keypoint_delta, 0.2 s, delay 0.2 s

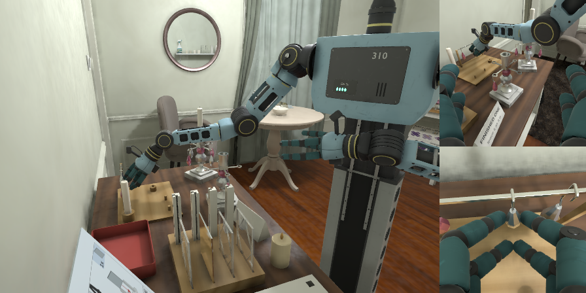R -347 460 905, -65 74 -18, -27 0 96, 14, tips 19 -14 131, 19 15 131, -19 8 128, -19 -7 128. L 219 240 719, -74 17 65, 66 0 75, 112, tips 19 66 131, 19 -66 131, -19 -66 131, -19 66 131. Base. Camera 1306, 0 32 95, 100 0 0

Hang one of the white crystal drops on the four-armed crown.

R500495500496499513503499487t500504499i500494498m500503501r500497501 L500500500t500500500i500500500m500501500r500500500
